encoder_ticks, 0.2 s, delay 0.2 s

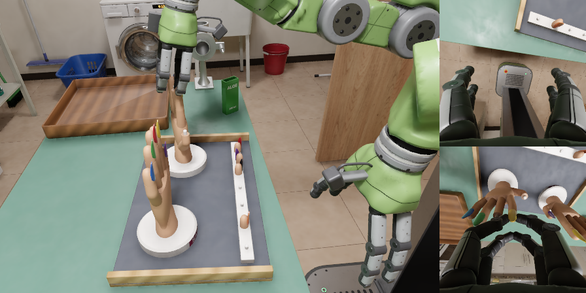R joints -7 8 84 30 53 -138 -38, 604 -127 1098, 25 4 -97, -14 99 0, 6, tips 18 -11 145, 18 11 144, -18 5 145, -18 -4 145. L joints -1 -58 78 103 120 154 -143, 336 167 988, 14 -10 -99, 14 -98 12, 126, tips 18 74 147, 18 -74 147, -18 -74 147, -18 74 147. Torso joints 746. Base. Camera 543 454 1366, -5 -81 -59, -100 8 -3
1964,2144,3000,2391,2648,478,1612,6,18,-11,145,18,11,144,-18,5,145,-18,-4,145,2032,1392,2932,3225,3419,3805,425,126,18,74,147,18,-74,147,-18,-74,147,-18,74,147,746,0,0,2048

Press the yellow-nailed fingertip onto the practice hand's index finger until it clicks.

1963,2151,3017,2371,2662,461,1626,7,18,-12,145,18,12,145,-18,6,145,-18,-6,145,2032,1388,2937,3225,3417,3808,422,126,18,74,147,18,-74,147,-18,-74,147,-18,74,147,745,0,0,2048
